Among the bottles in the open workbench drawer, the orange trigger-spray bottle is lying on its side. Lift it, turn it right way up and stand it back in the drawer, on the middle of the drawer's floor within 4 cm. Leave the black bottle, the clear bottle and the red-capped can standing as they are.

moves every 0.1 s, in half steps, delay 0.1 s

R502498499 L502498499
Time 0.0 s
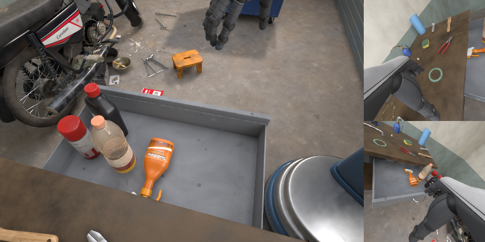C554 R539581386501600500414501449136t521485675i530648677m506649678r482650673l460647646e648542469 L547587238500600499586500551136t521516675i530351677m506351678r482350673l460353646e645546167

hold
Ri501500500m501500500r500485502l500497502
Ri503500500m502500500r501441491l502469509
R504496499m503500500r502416458l509424494
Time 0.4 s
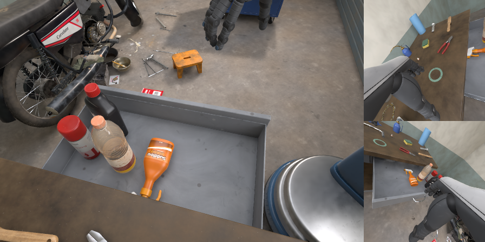C554 R539581386501600500414501449136t521485675i530648677m506649678r482641674l460645647e648542469 L547587238500600499586500551136t521516675i530351677m506351678r482350673l460353646e645546167

Ri503501500r503428424l511413455
Rr501466432l506444432
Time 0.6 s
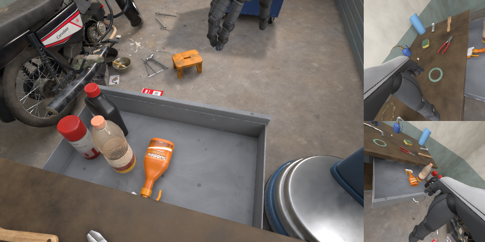C554 R539581386501600500414501449136t521485675i533648677m508649678r484575648l466591651e648542469 L547587238500600499586500551136t521516675i530351677m506351678r482350673l460353646e645546167

Rr501493463l502483450
Rr501500491l501500480
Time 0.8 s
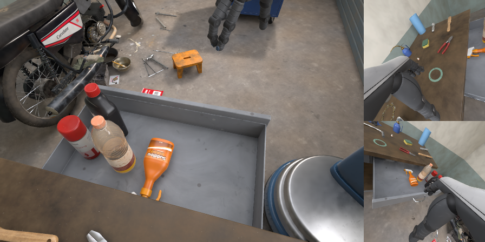C554 R539581386500600500414500449136t521484675i534649677m509649678r485557599l470553598e648542469 L547587238500600499586500551136t521516675i530351677m506351678r482350673l460353646e645546167

Ri500499500r501500498l501501494
R499502496t500504501i500496501m500496500l501501495
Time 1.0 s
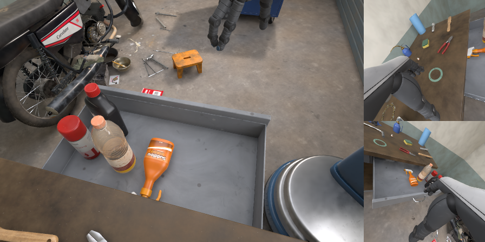C554 R539581386501600500414500449136t521484675i534648677m509649678r486557595l470554590e648542469 L547587238500600499586500551136t521516675i530351677m506351678r482350673l460353646e645546167

R493508488t500507502i500494501m500493500e481518494
R486516477500502500500t500510501i500494499m500490500e468542482
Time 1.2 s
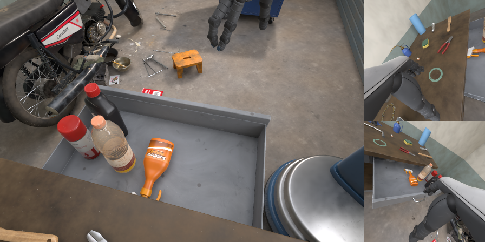C554 R538581385501600500414501449136t521486676i533641679m509647678r486557594l470555586e647544469 L547587238500600499586500551136t521516675i530351677m506351678r482350673l460353646e645546167

R479526467500504500500t500510500i500496498m500489500e457540483
R468538453501504502500t500511500m500489500
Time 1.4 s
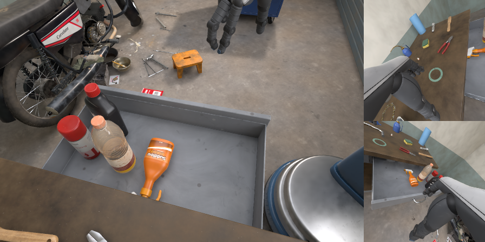C554 R536584382501600500413501450124t522493677i533637680m509641678r486557594l470555585e643549467 L547587238500600499586500551136t521516675i530351677m506351678r482350673l460353646e645547167

R461548442501504502500t500510500i500496499m500489500
R455554434499506502500t500511500i500493500m500489500
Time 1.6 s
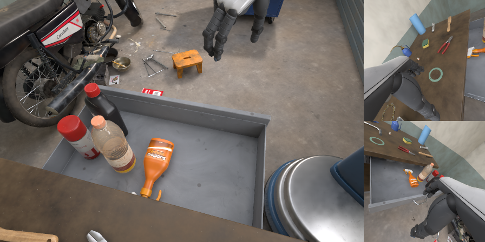C554 R532588377501600501413501451114t522499677i533635678m509633678r486557594l470555585e635550466 L547587238500600499586500551136t521516675i530351677m506351678r482350673l460353646e645547167

R452556431499506502500t500511500i500490500m500489500
R452556429499506504500t500511500i500489500m500489500
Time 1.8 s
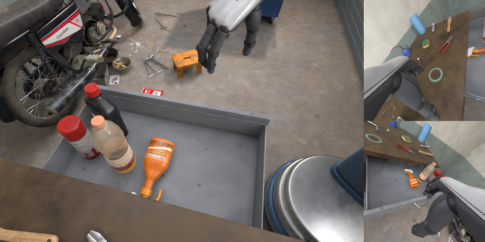C554 R527595370501600501411501454101t522506677i533630678m509627678r486557594l470555585e624551464 L547587238500600499586500551136t521516675i530351677m506351678r482350673l460353646e645547167

R453556432t500511500i500489500m500489500
R455556434499504504500t500510500i500489500m500489500
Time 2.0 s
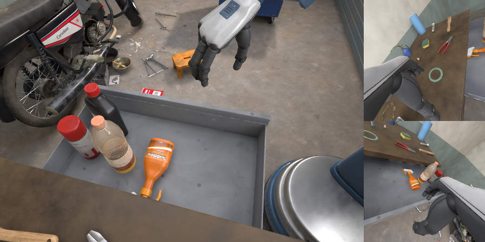C554 R521601362501600501411502455087t522513677i533623678m509620678r486557594l470555585e615553461 L547587238500600499586500551136t521516675i530351677m506351678r482350673l460353646e645547167

R455554434499506504500t500509500i500489500m500495500
R455552434498508506500t500502500i500495500m500495500
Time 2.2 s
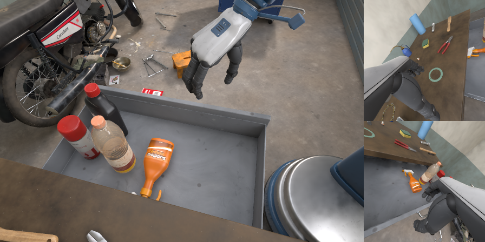C554 R516608356501600502410502457074t522519677i533616678m509613678r486557594l470555585e607556456 L547587238500600499586500551136t521516675i530351677m506351678r482350673l460353646e645547167

R455550433498508506500t500502500i500495500m500496500
R453550432499510504500t500502500i500496500
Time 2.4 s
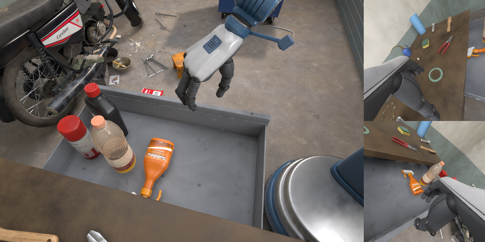C554 R511613349500600502409501459069t522521677i533612678m508611678r486557594l470555585e602563450 L547587238500600499586500551136t521516675i530351677m506351678r482350673l460353646e645547167

R450546429498514506500t500504500
R446544423498520506500t500505500m500497500r500500499l500500499 L504498501
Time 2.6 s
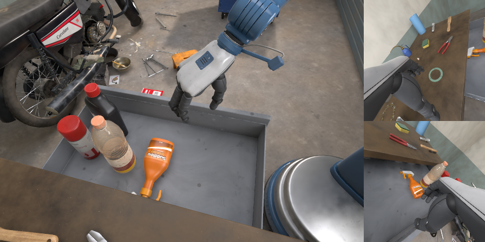C554 R506619342500600503407501463065t522522677i533609678m508608678r486557594l470555585e598571440 L547587238500600499586500551136t521516675i530351677m506351678r482350673l460353646e645547167

R444538421500526506500t501514498i500494499m500493498r500500496l501500496
R443534418502530507500t500502500i500499500m500499500r500500499l500500499
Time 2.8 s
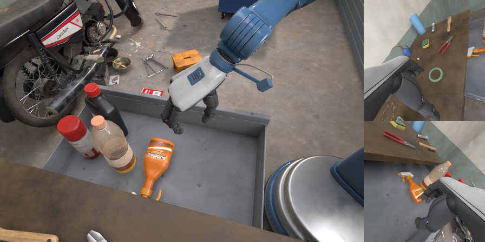C554 R499624334499600503404500471061t522525677i533608678m508607678r486557594l470555585e594579428 L547587238500600499586500551136t521516675i530351677m506351678r482350673l460353646e645547167

R442530416502532509500t500497500i500501500m501503500r500500501l500500501 L502498499
R440528413502534509500l500500502
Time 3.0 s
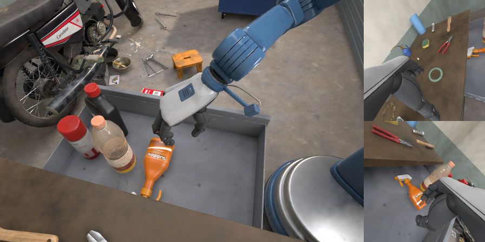C554 R494626327498600504402499479051t522532676i533605678m508603677r486557591l470555583e592583421 L547587238500600499586500551136t521516675i530351677m506351678r482350673l460353646e645547167

R443526416503534509500
R446524421504532507500
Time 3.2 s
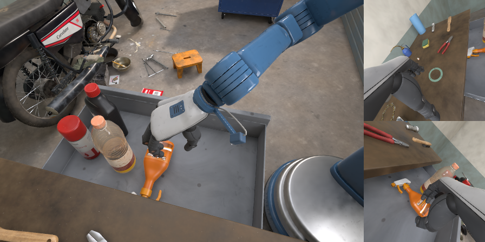C554 R486630316496600505400496495061t522525677i533608678m509608678r486557594l469555585e587592399 L547587238500600499586500551136t521516675i530351677m506351678r482350673l460353646e645547167

R455520434502528507500
R465514448502522507500
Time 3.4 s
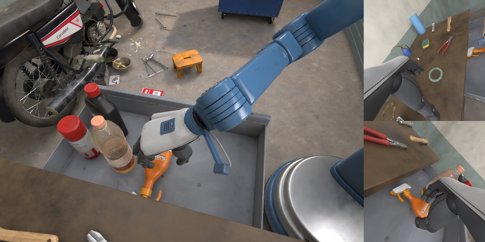C554 R480633308495600507400495506062t522525677i533608678m509608678r486557594l469555585e584594387 L547587238500600499586500551136t521516675i530351677m506351678r482350673l460353646e645547167

R477510464502516507500
R486506477501510504500
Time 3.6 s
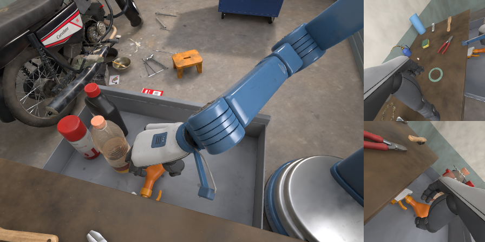C554 R476635303494600508401493514062t522525677i533608678m509608678r486557594l469555585e582594380 L547587238500600499586500551136t521516675i530351677m506351678r482350673l460353646e645547167

R495504490
R499500496499502502500
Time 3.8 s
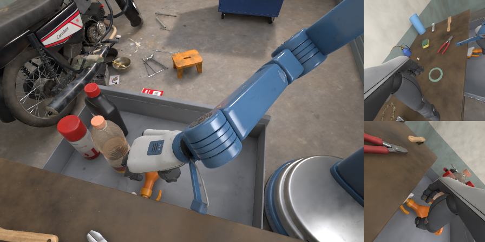C554 R475636302494599508402492517062t522525677i533608678m509608678r486557594l469555585e582594377 L547587238500600499586500551136t521516675i530351677m506351678r482350673l460353646e645547167

R502498499
hold
